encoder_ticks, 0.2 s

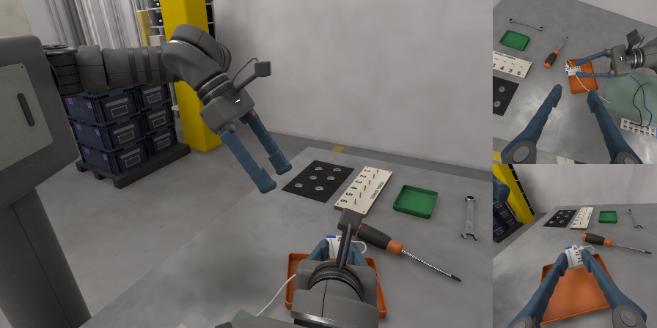R joints 56 21 -54 60 -86 70 -94, 677 6 67, 11 91 -41, 99 -11 3, 30. L joints 85 35 -78 119 -153 101 33, 564 59 190, 55 -18 -81, -30 -95 1, 55. Camera 624 -430 458, -19 87 -44, 98 18 -8
2691,2292,1437,2727,1069,2844,976,30,3015,2446,1161,3399,310,3202,2427,55

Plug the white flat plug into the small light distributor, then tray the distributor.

2695,2291,1434,2723,1067,2846,977,20,3014,2447,1162,3399,310,3201,2426,55
